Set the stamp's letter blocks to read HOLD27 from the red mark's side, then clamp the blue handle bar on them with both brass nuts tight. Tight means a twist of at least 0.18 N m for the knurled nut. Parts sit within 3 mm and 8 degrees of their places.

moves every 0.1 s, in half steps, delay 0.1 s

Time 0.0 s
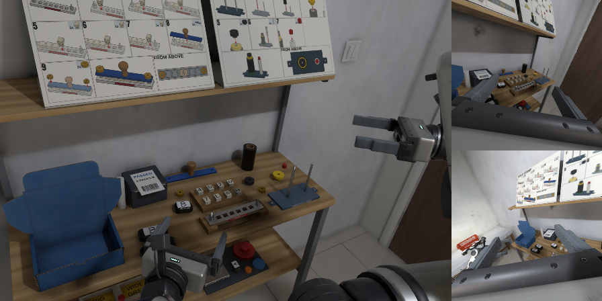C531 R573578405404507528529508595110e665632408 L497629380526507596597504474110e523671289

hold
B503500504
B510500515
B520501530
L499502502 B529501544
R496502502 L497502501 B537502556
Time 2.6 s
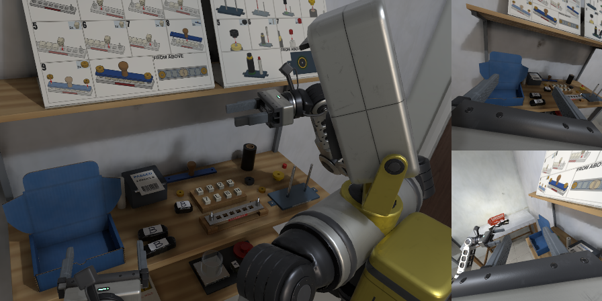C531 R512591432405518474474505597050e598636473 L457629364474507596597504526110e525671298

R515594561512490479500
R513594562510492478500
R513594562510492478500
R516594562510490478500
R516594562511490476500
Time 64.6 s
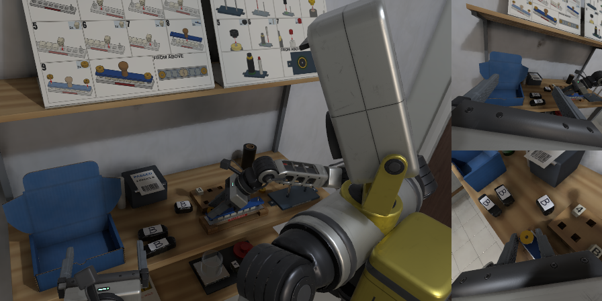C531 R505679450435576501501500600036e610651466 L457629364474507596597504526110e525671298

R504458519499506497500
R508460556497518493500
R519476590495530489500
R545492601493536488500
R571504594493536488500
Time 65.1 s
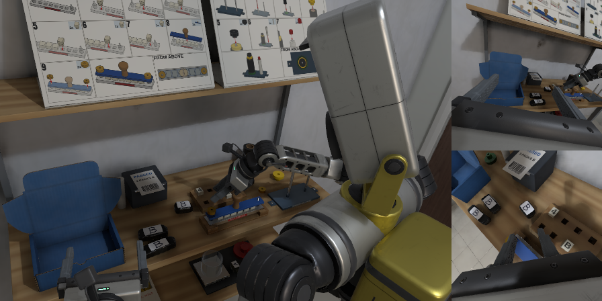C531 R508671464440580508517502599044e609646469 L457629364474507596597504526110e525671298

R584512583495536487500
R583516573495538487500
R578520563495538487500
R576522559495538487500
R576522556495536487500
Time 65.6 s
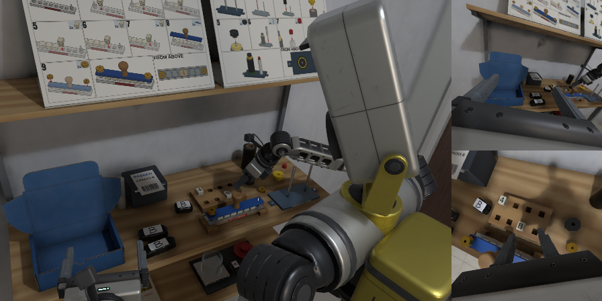C531 R530675484455587522549504587044e624642470 L457629364474507596597504526110e525671298

R574522555495538487500
R575524553495538487500
R572524551495536487500
R549526535496524492500
R525524520498512496500
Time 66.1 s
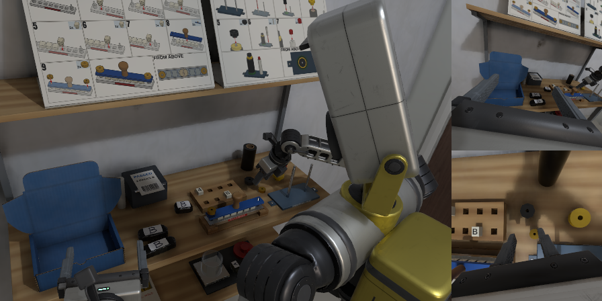C531 R550682498475592529576501565044e634639469 L457629364474507596597504526110e525671298

R510518507
hold
R500504500
hold
R498500499
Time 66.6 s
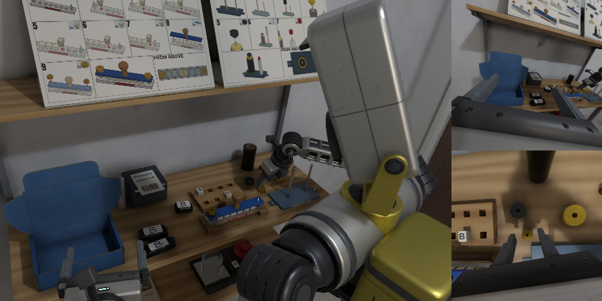C531 R551685499476593529577500564044e635639469 L457629364474507596597504526110e525671298

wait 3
R500504500
R500508500
R501520498
R499528497
R499530497
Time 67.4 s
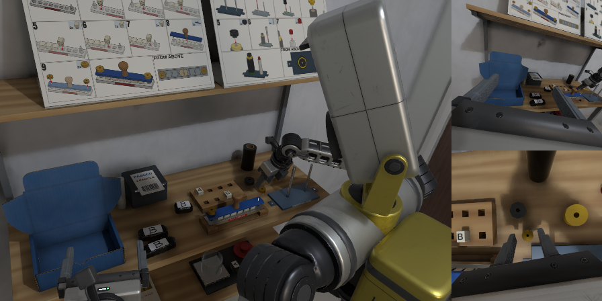C531 R551686499476593529577500564044e635640469 L457629364474507596597504526110e525671298

R499526497
R501518498
R500510500
R500504500
R500502500
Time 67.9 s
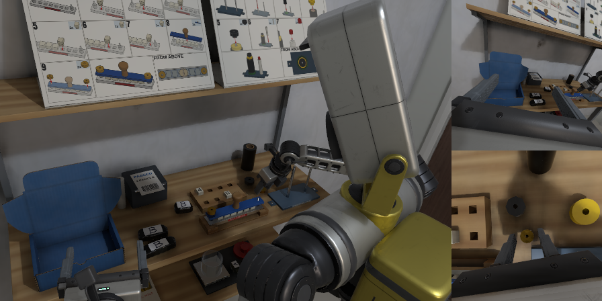C531 R551692499476593529577500564044e634642467 L457629364474507596597504526110e525671298

R500500500501502498460
R500500500501502498460
R500500500500500500473
hold
hold
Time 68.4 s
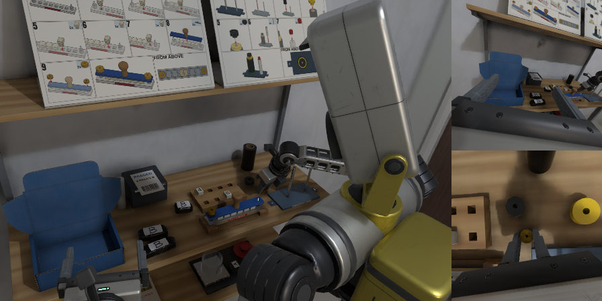C531 R551693499476593529577500563025e634642467 L457629364474507596597504526110e525671298

hold
R497472498500498500500 L504504508496504502500
R493444493500496500500 L510508517494508506460
R479422478500488500500 L519514532486514510460
R470418458500478500500 L529520546481520514460
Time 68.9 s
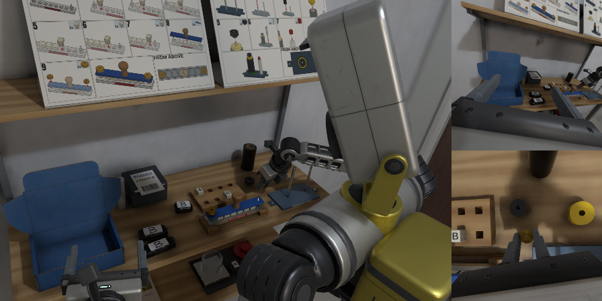C531 R550685497476593529576500565025e633639469 L458630366477510597597507522074e523671297

R483438426500472500500 L533526554477524516472
R502464400500470500500 L535528555476524518500
R511472391498470499500 L535526555476524518500
R511472401498470499500 L535526555476524518500
R505492436498480499500 L533528554476526518500
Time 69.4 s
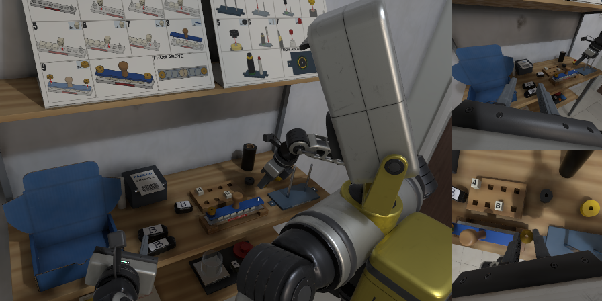C531 R547672478470592523559499581025e634637470 L466636380494526596597523500042e515668294

R501514469 L533528554476526518500
R498518492497498501500 L532526556476524518500e432478512
R498510499 L532526553476524518500
L533526551477526516500
L532526553477526516500
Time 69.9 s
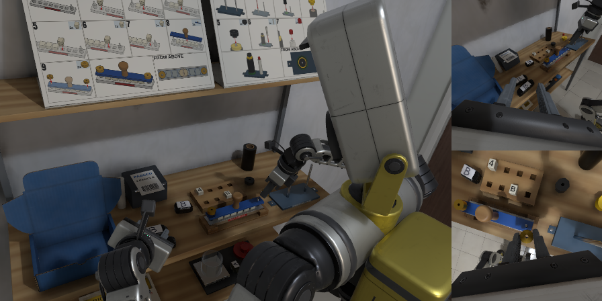C531 R548673469468593519551500586025e635638469 L476644396511549586588536469042e493660297

L532526553476524518500
L530526552476524518500
L530526549476524518500
L531526550478524519500
L530524552479524517500
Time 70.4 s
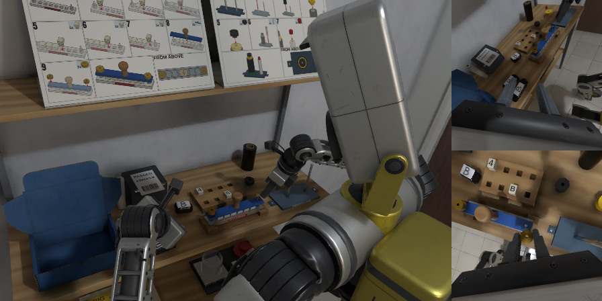C531 R548673469468593519551500586025e635638469 L484651409519569570571539442042e475653313

L530524552477526516500
L530524552476526518500
L528524551476524518500
L528524551476524518500
L528524551476526518500
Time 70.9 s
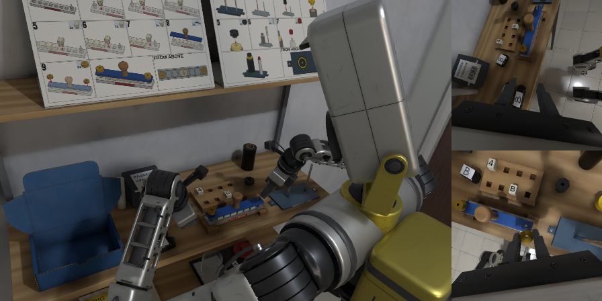C531 R548673469468593519551500586025e635638469 L492658423520585548550534420042e470651340

L528524551476526518500
L527524550479524517500e505472588
L528524548479524517500e504460583
L527522550476524518500e506450581
L527522550476524518500e513446584
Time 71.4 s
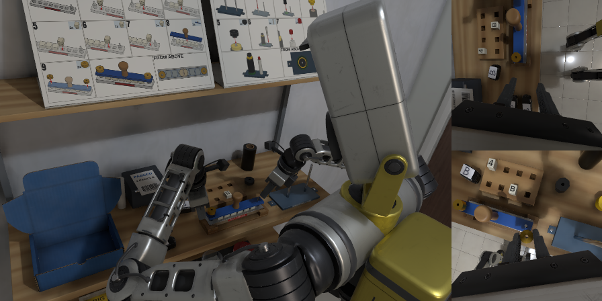C531 R548673469468593519551500586025e635638469 L499665436514596524524520405042e472642364

L524522550479524517500e527458581
L522522549479524517500e540466580
L523524545480522515500
L518530531485516512500
L509536518493510507500
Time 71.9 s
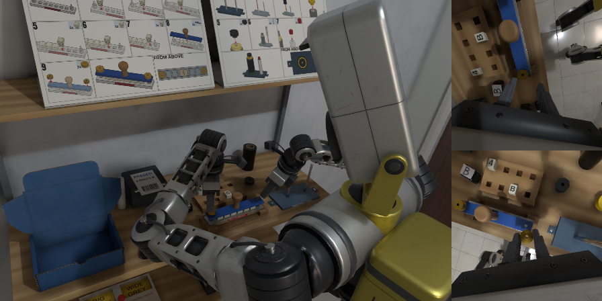C531 R548673469468593519551500586025e635638469 L505671448503600504503504400042e479634380

L503538509
L501536503500500500500
L500524500
L501512498
L500504500
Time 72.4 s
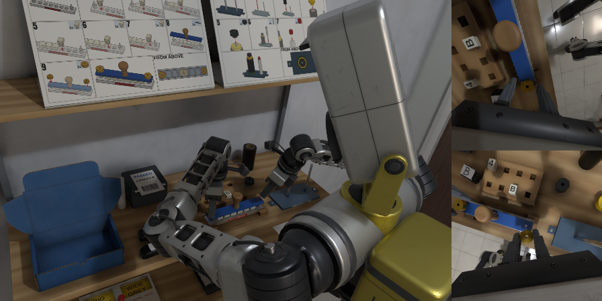C531 R548673469468593519551500586025e635638469 L506679451500600500499500400042e483636383

hold
hold
hold
R489506505
R479512510
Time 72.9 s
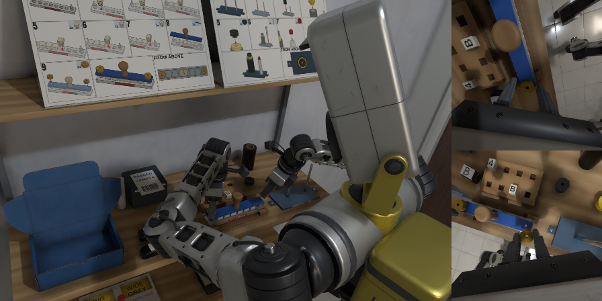C531 R548673469468593519551500586025e635638469 L506680451500600500499500400042e483636383

R478516511
R484520509503500499500
R492520504
R496518502
R498512499
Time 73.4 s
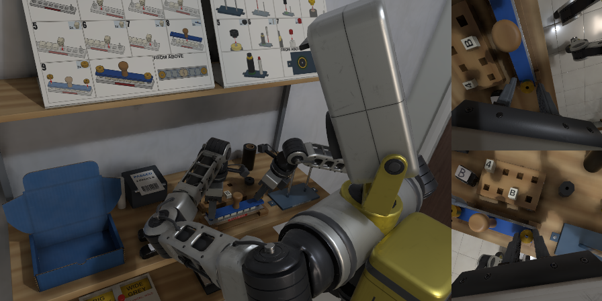C531 R544678472468593520551499586025e631641469 L506680451500600500499500400042e483636383

R501508498
R500504500
hold
hold
R500502500500500500512
hold
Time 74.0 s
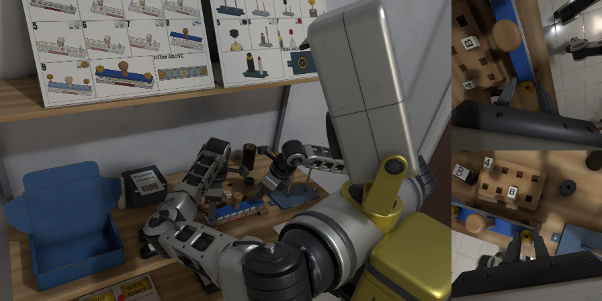C531 R544679471468593519551500586030e632641469 L506680451500600500499500400042e483636383

hold
hold
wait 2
R500500500498500499500
R500500500494500494500
R500502500491500484500
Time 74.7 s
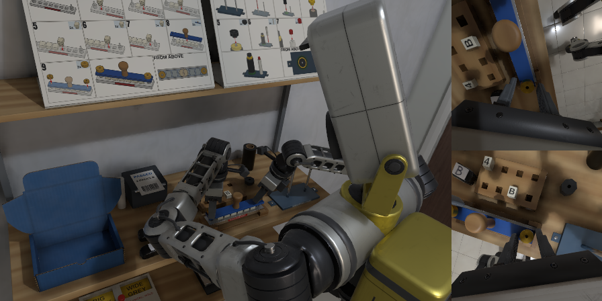C531 R544679471470594518551500586036e631641469 L506680451500600500499500400042e483636383

R500502500489500478500
R500502500484500474500
R502500501483500472500
R503500499485500473500
R501500498487500477500
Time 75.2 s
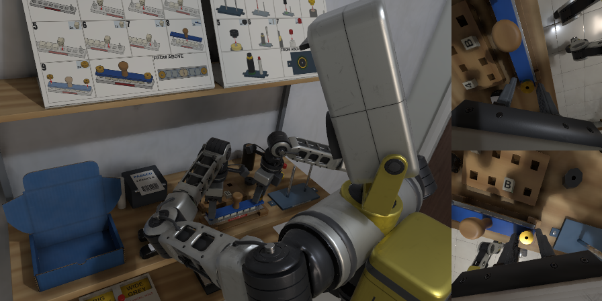C531 R544680472490599506551500586036e621641471 L506680451500600500499500400042e483636383

R500500500491500484500
R500500500496496492500e487484508 L500500500500502500500
R500500500498474496500 L500500500500512500500
R502500501500450500500e502478511 L500500500500526500500
R500500500500424500500 L500500500500538500500
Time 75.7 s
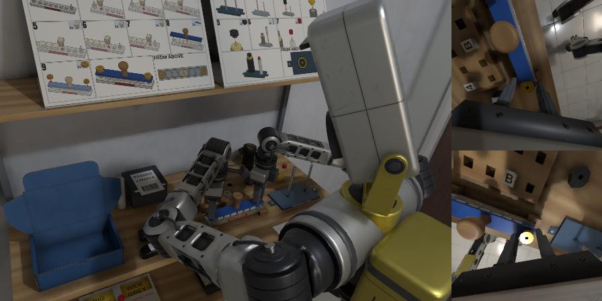C531 R544680471500600500540500592036e615639473 L506680451500600500493500400042e483636383

R500500500500408500500 L500500500500546500500
R500500500500400500500 L500500500500550500500
R502500501500398500500 L500500500500550500500
R500500500500398500500 L500500500500550500500
R500500500500402500500 L500500500500550500500e493486500
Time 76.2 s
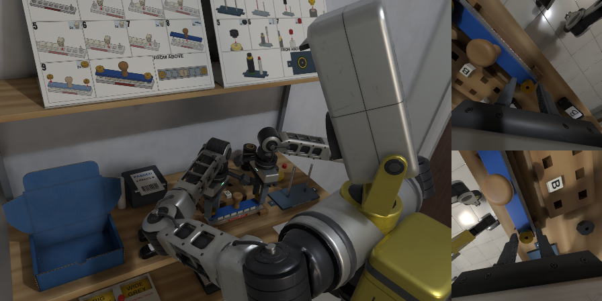C531 R544680471500600500448500586036e615633475 L506680451500600500448500415042e482634383

R500500500500414500500 L500500500500542500500
R500500500500434500500 L498500499500532500500
R500500500500462500500 L500500500500518500500
hold
hold
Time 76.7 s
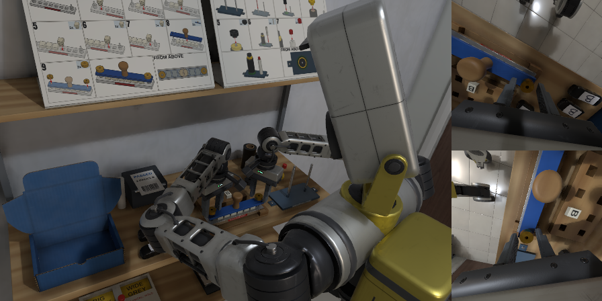C531 R544680471500600500414500551036e616631476 L506680451500600500429500430042e481632383

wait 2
R499500497500500500464 L499500497500500500460
L499500497500500500460
L500500500500500500463
hold
R500500500500504500500 L500500500500504500500
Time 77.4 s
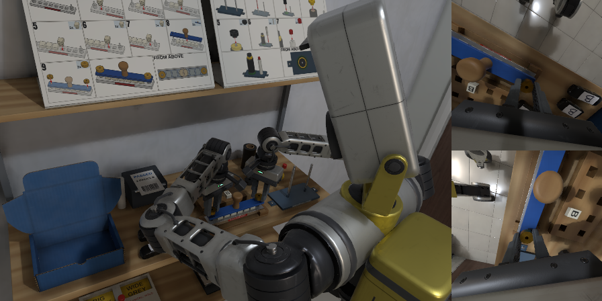C531 R544680471500600500414500551024e616631476 L506680450500600500429500430024e481632383

R500500500500526500500 L500500500500528500500
R498500499500552500500 L500500500500556500500
R498500499500578500500 L500500500500584500500
R500500500500594500500 L502500501500602500500
R500500500500602500500 L502500501500612500500
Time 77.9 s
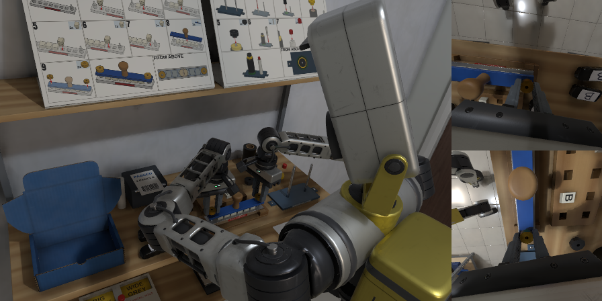C531 R544680471500600500443500582024e615633476 L506680450500600500405500470024e480631383

R500500500500604500500 L502500501500614500500e493480503
R498500499499606502500 L500500500500614500500
R498500499499606502500 L500500500500614500500
R498500499500604500500 L500500500500614500500
R498500499500604500500 L502500501500612500500
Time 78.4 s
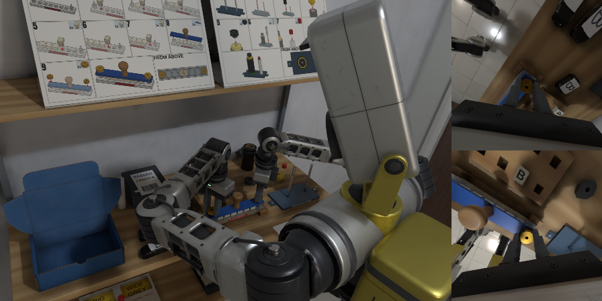C531 R544680471500600500535500594024e615636474 L506680450500600500426500567024e479627383

R498500499500604500500e499506497 L502500501500612500500
R500500500500604500500 L502500501500614500500
R500500500500604500500e500502500 L503500499500614500500e496482502
R498500499500604500500e501494503 L501500498500614500500
R498500499500606500500 L501500498500614500500
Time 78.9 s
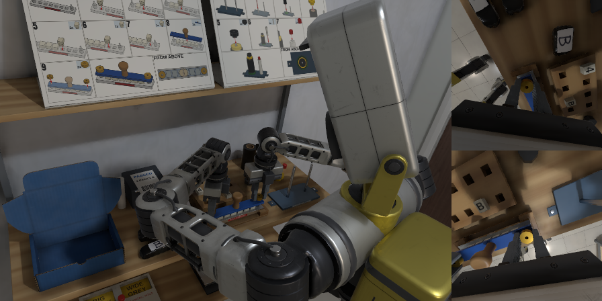C531 R544680471500600500599500517024e615638473 L506680450500600500529500596024e478622384

R500500500500606500500e499504497 L502500501500614500500
R500500500500604500500e503496502 L502500501500614500500
R500500500500602500500 L502500501500610500500
R500500500500588500500 L500500500500594500500
R500500500500568500500 L500500500500574500500
